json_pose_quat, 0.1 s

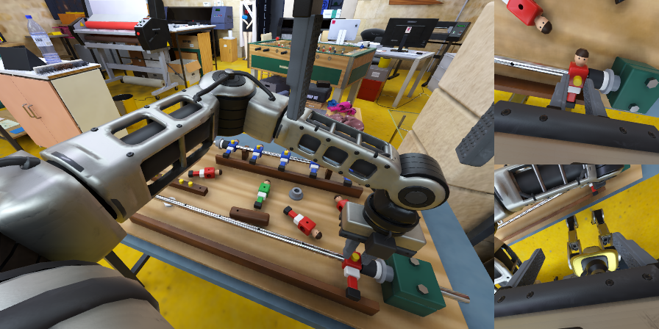R 277 37 417, 0 0 -100, 0 -100 0, 110. L 389 -43 94, 0 0 -100, 20 -98 0, 24. Base. Head 33 39. Camera 112 46 483, 65 42 -63, 54 -84 0
{"right": {"position": [0.277, 0.037, 0.417], "rotation": [0.000, -1.000, 0.000, 0.000], "gripper": 0.110}, "left": {"position": [0.389, -0.043, 0.094], "rotation": [0.001, -0.995, -0.103, 0.001], "gripper": 0.024}, "base": [0.000, 0.000, 0.000], "head": [0.568, 0.681]}

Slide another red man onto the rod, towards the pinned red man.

{"left": {"position": [0.391, -0.029, 0.118], "rotation": [0.000, -0.995, -0.099, 0.001]}, "head": [0.569, 0.679]}
